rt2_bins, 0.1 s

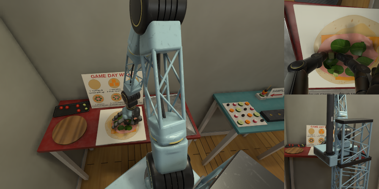R 457 -95 44, 2 4 -100, 52 85 4, 22, tips 0 -24 176, 30 122 159, 0 22 178, -30 122 159. Base. Camera 5 154 840, 56 -43 -71, -60 -80 0

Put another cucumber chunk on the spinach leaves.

0 130 130 133 128 128 128 218 128 128 128 128 128 128 128 128 128 128 128 128 128 128 128
